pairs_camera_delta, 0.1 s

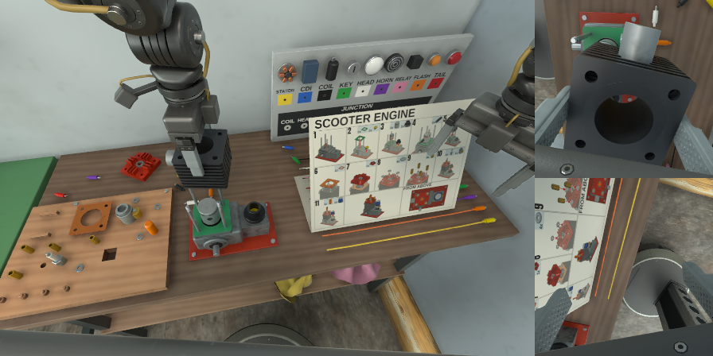R 358 -19 445, 0 61 79, 62 62 -48, 110. L -126 -54 477, 0 60 80, 2 -80 60, 91. Base. Camera 607, 0 -61 -79

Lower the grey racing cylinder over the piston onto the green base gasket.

R: position x=+1 y=+0 z=+1 rotation rx=+0.1 ry=+0.0 rz=+0.0 | L: position x=-11 y=+28 z=-14 rotation rx=-0.6 ry=-5.3 rz=-6.9 grip=-13 | base forward=+0 left=+0 turn_left=+0.0
